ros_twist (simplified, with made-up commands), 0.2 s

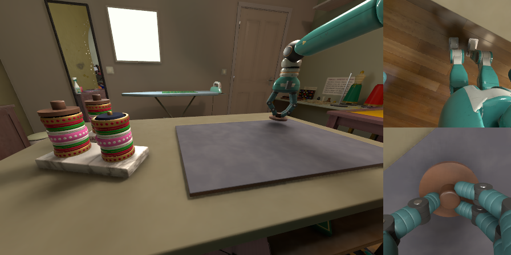R 421 -677 62, 2 0 -100, -83 -56 -2, 13, tips 0 -15 144, 12 16 146, -12 15 146. L 328 179 304, 0 0 -100, 0 -100 0, 126, tips 0 75 145, 12 -74 147, -12 -74 147. Base. Head -34 20. Camera 181 -52 194, 78 -53 -34, -56 -83 0

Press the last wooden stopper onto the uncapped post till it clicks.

right_twist: {linear: {x: 0.021, y: 0.226, z: 0.071}, angular: {x: 0.02, y: 0.03, z: 0.00}}
right_gripper: {position: 0.000}
right_thumb: {thumb_x: 0.000, thumb_y: 0.000, thumb_z: 0.000}
right_index: {index_x: 0.000, index_y: 0.000, index_z: 0.000}
right_middle: {middle_x: 0.000, middle_y: 0.000, middle_z: 0.000}
left_twist: {linear: {x: 0.000, y: 0.000, z: 0.000}, angular: {x: 0.00, y: 0.00, z: 0.00}}
left_gripper: {position: 0.126}
left_thumb: {thumb_x: 0.000, thumb_y: 0.000, thumb_z: 0.000}
left_index: {index_x: 0.000, index_y: 0.000, index_z: 0.000}
left_middle: {middle_x: 0.000, middle_y: 0.000, middle_z: 0.000}
cmd_vel: {linear: {x: 0.000, y: 0.000}, angular: {z: 0.00}}
head: {pan: 0.00, tilt: 0.00}
